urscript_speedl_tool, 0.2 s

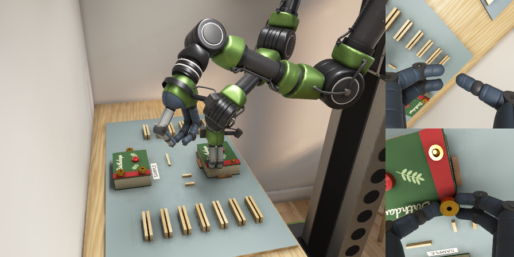R 76 606 877, 1 100 -1, 10 -1 -99, 18, tips 0 -20 129, 12 16 130, -12 14 130. L -30 373 608, -8 98 -20, -59 -21 -78, 16, tips 0 17 129, 12 -16 131, -12 -16 131. Base. Camera 1484, 1 48 88, 100 -1 0

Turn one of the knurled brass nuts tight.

speedl(in_tool([0.000, 0.001, -0.002, -0.01, -0.03, -2.19]), a=5) # right
rq_move(212) # right
set_thumb([0.000, 0.000, 0.000]) # right
set_index([0.000, 0.008, 0.001]) # right
set_middle([0.000, 0.008, 0.001]) # right
speedl(in_tool([0.000, 0.000, 0.000, 0.00, 0.00, 0.00]), a=5) # left
rq_move(224) # left
set_thumb([0.000, 0.000, 0.000]) # left
set_index([0.000, 0.000, 0.000]) # left
set_middle([0.000, 0.000, 0.000]) # left
set_base([0.000, 0.000, 0.00])
